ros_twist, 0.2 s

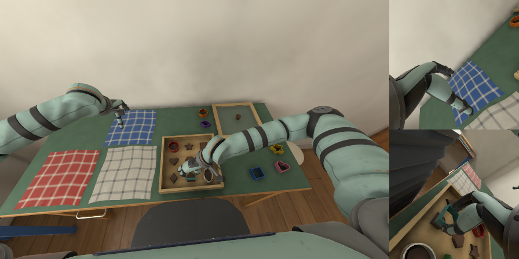R 283 -8 867, 0 0 -100, 1 100 0, 39, tips 12 12 104, 18 64 105, 3 64 105. L 501 252 998, 0 0 -100, -100 0 0, 81, tips 13 10 103, 18 -89 104, 3 -90 105. Base. Head -5 50. Camera 104 -6 1423, 59 -6 -81, -9 -100 1

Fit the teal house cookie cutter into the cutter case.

right_twist: {linear: {x: -0.001, y: -0.002, z: -0.007}, angular: {x: 0.00, y: 0.01, z: 0.05}}
right_gripper: {position: 0.024}
right_thumb: {thumb_x: 0.000, thumb_y: 0.000, thumb_z: 0.000}
right_index: {index_x: 0.000, index_y: 0.000, index_z: 0.000}
right_middle: {middle_x: 0.000, middle_y: 0.000, middle_z: 0.000}
left_twist: {linear: {x: 0.000, y: 0.000, z: 0.000}, angular: {x: 0.00, y: 0.00, z: 0.00}}
left_gripper: {position: 0.081}
left_thumb: {thumb_x: 0.000, thumb_y: 0.000, thumb_z: 0.000}
left_index: {index_x: 0.000, index_y: 0.000, index_z: 0.000}
left_middle: {middle_x: 0.000, middle_y: 0.000, middle_z: 0.000}
cmd_vel: {linear: {x: 0.000, y: 0.000}, angular: {z: 0.00}}
head: {pan: 0.00, tilt: 0.00}
